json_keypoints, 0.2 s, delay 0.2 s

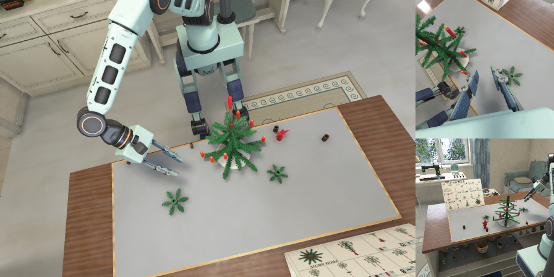R 575 -222 184, 29 49 -82, 85 -52 -1, 37. Camera 842 -82 849, -44 -1 -90, 23 97 -13
{"arm": {"points": [540.5, -281.6, 282.6, 550.6, -207.5, 184.4, 599.3, -237.3, 183.6]}}

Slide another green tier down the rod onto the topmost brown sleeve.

{"arm": {"points": [585.6, -342.5, 213.9, 594.4, -269.1, 115.2, 643.7, -297.7, 114.8]}}
